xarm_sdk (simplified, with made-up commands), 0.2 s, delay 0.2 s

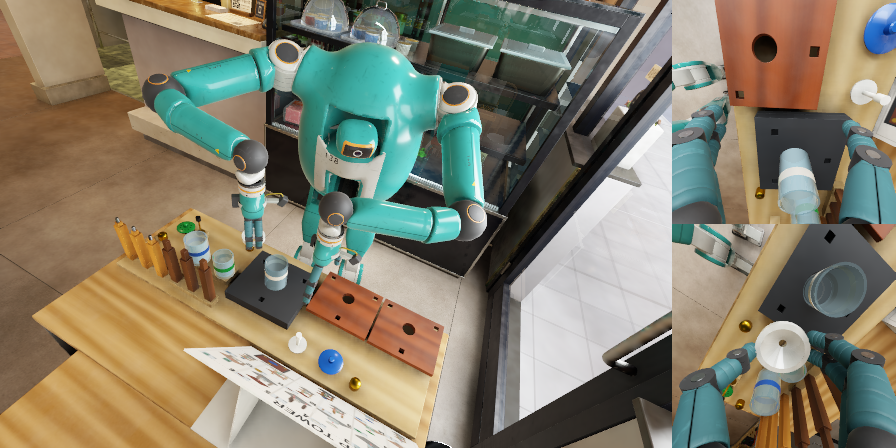R 393 -173 156, 0 0 -100, 88 47 0, 52, tips 0 -37 145, 12 32 146, -12 31 147. L 424 28 110, 0 -1 -100, 98 -20 0, 126, tips 0 75 145, 12 -74 146, -12 -74 146. Base. Camera 923 95 751, -74 -9 -67, -25 96 15
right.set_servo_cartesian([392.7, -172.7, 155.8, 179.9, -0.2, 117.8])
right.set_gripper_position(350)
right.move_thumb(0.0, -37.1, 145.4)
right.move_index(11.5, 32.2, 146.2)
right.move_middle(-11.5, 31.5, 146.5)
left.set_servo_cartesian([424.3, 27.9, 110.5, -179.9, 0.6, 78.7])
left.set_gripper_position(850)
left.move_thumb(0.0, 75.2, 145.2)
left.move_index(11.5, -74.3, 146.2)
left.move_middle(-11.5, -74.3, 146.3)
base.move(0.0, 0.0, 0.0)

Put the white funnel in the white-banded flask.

right.set_servo_cartesian([423.3, -103.5, 159.7, 179.7, -0.3, 110.1])
right.set_gripper_position(251)
right.move_thumb(0.0, -25.7, 143.7)
right.move_index(11.5, 24.0, 144.8)
right.move_middle(-11.5, 22.8, 144.7)
left.set_servo_cartesian([421.3, 99.2, 84.0, -179.7, 0.5, 78.8])
left.move_thumb(0.0, 74.8, 145.1)
left.move_index(11.5, -74.2, 146.3)
left.move_middle(-11.5, -74.2, 146.4)
base.move(-0.2, -0.1, 0.0)
